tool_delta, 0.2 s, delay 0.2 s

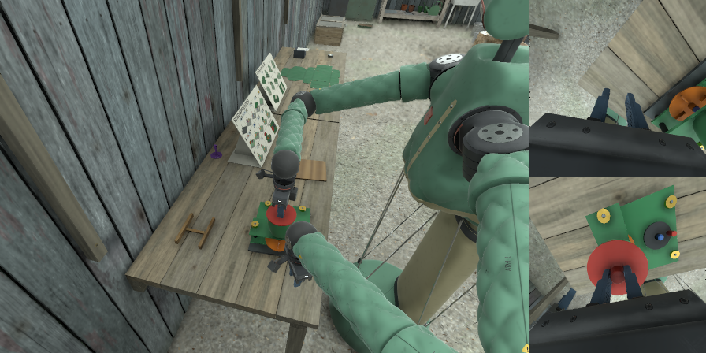R 70 733 659, 0 100 0, 28 0 96, 22. L 108 822 460, 0 100 0, -27 0 96, 28. Base. Camera 944, 1 66 75, 100 -2 0

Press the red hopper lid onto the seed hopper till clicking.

R500500501500500500478 L500500500
